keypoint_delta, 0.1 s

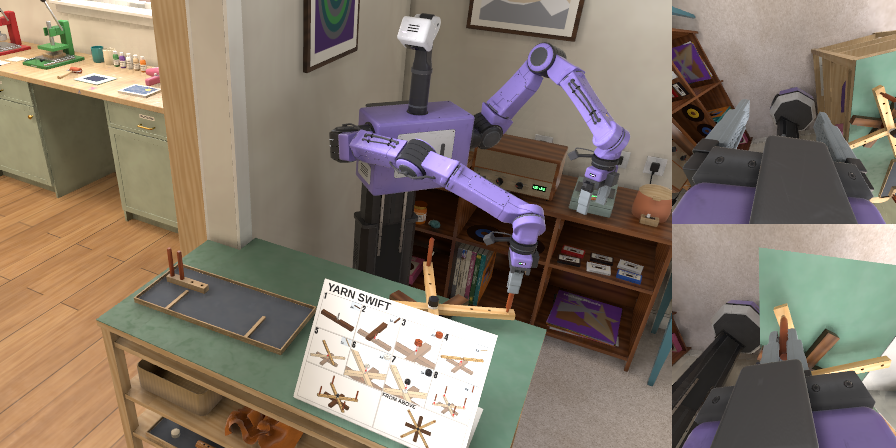R 518 925 1292, 0 100 0, -19 0 -98, 13. L 780 773 1504, 0 100 0, -78 0 -63, 94. Base. Camera 1075, 2 50 87, 100 -3 0

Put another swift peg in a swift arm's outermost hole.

R500507500498500487503500512 L500500500 B500500500
